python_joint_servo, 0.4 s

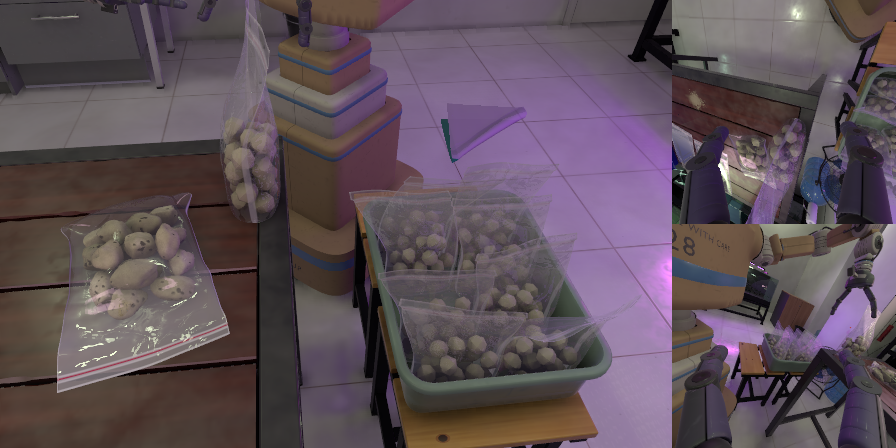R joints 69 36 -51 72 -81 56 88, 391 -108 852, -34 94 -7, 86 34 37, 126, tips 0 -74 146, 0 74 147. L joints 140 39 -108 88 -80 26 106, 498 287 938, 31 -18 -93, -77 54 -36, 126, tips 0 75 146, 0 -74 147. Torso joints 290. Camera 996 829 1225, -57 -46 -68, -62 78 0
right.servo_j([1.201, 0.622, -0.891, 1.264, -1.417, 0.978, 1.531])
right.gripper.move(0.126)
right.move_thumb(0.000, -0.074, 0.146)
right.move_index(0.000, 0.074, 0.147)
left.servo_j([2.441, 0.682, -1.890, 1.527, -1.402, 0.454, 1.846])
left.gripper.move(0.126)
left.move_thumb(0.000, 0.075, 0.146)
left.move_index(0.000, -0.074, 0.147)
torso.move(0.290)

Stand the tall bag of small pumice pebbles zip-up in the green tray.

right.servo_j([1.201, 0.622, -0.890, 1.265, -1.417, 0.977, 1.533])
left.servo_j([2.586, 0.482, -2.117, 1.573, -1.314, 0.359, 1.908])
